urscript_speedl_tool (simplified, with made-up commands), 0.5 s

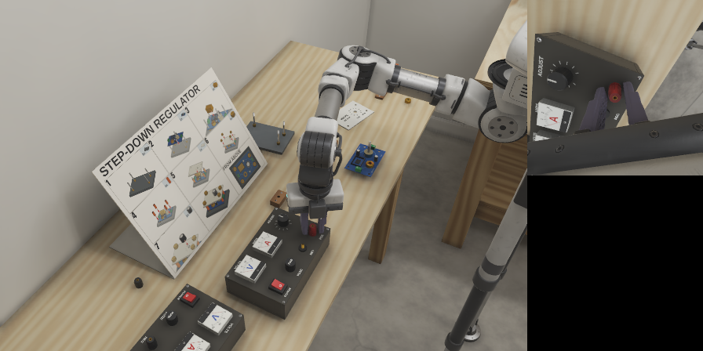R 77 847 709, -1 100 -1, 100 1 9, 24. Base. Camera 930, -3 70 72, 100 4 0

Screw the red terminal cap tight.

speedl(in_tool([0.000, 0.000, 0.000, -0.01, 0.00, -2.05]), a=5)
rq_move(198)
set_base([0.000, 0.000, 0.000])
